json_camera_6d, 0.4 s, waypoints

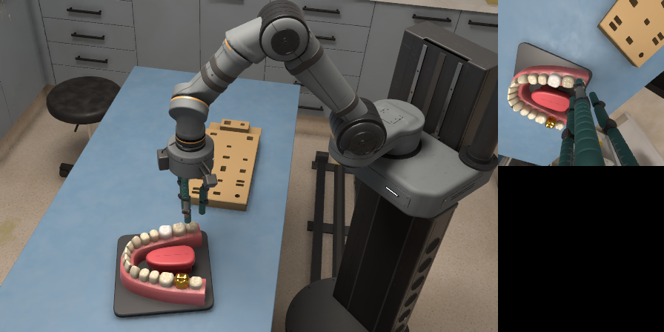R -136 104 1268, -6 77 63, 26 -60 76, 35. Base. Camera 1869, 5 -77 -64
{"arm": {"position": [-0.136, 0.104, 1.268], "rotation": [-0.963, -0.211, 0.169, 0.264, -0.599, 0.756], "gripper": 0.035}, "base": [0.000, 0.000, 0.000]}

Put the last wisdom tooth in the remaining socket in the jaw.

{"arm": {"position": [-0.113, 0.045, 1.227], "rotation": [-0.963, -0.207, 0.172, 0.264, -0.606, 0.750], "gripper": 0.060}, "base": [0.000, 0.000, 0.000]}
